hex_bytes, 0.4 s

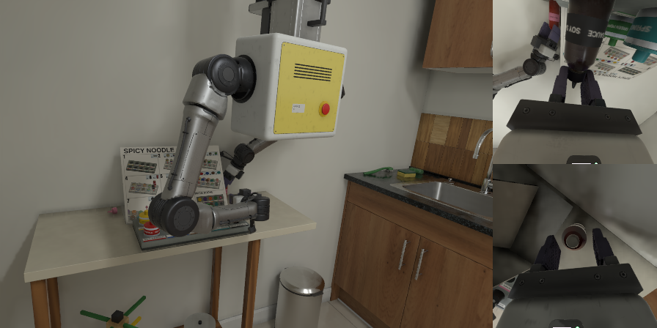R -64 453 1425, -45 89 13, 30 1 96, 56. L -8 417 1121, -46 17 87, -89 0 -46, 25. Base. Camera 537, 2 24 97, 100 -8 0

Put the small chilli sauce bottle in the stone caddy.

7887FE8E28008008009C4800800800800800800D68800800800
